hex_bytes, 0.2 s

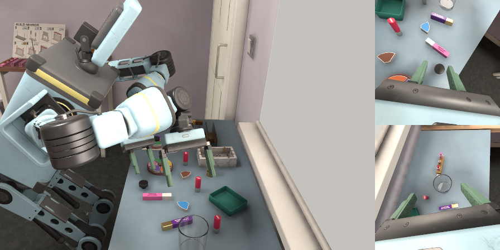R 30 469 643, 25 76 -59, -92 0 -39, 110. L -122 599 863, 32 75 -57, -87 0 -49, 48. Base. Camera 1450, 2 44 90, 100 -4 0

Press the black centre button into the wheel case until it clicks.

80080080080080080000D7F985B8966DB813946900800800800
